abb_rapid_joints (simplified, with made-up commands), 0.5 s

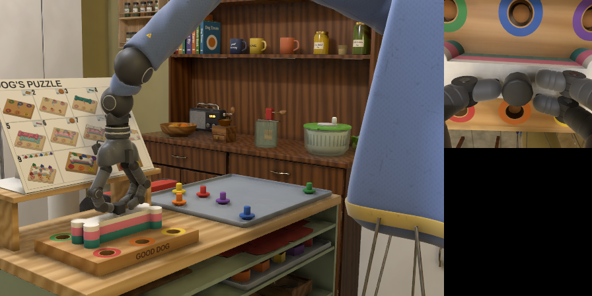R joints 121 -14 -141 92 -31 28 -70, 734 201 977, 1 -1 -100, -6 -100 1, 35, tips 0 -29 159, 15 27 160, -15 28 160. Torso joints 766. Base. Camera -245 1116 1338, 58 -80 -15, -81 -59 1
MoveAbsJ [121.5,-13.8,-140.6,91.9,-31.3,28.3,-69.9], v10, fine, tool0;
g_MoveTo 34.6;
Set_thumb [0.0,-29.4,158.9];
Set_index [15.2,27.4,159.6];
Set_middle [-15.2,28.1,160.0];
Set_torso [766.1];
Set_base [0.0,0.0,0.0];

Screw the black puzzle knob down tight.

MoveAbsJ [123.9,-16.7,-145.2,92.2,-23.8,29.9,-118.7], v40, fine, tool0;
g_MoveTo 26.9;
Set_thumb [0.0,-27.4,159.0];
Set_index [15.2,23.4,160.6];
Set_middle [-15.2,23.1,160.0];
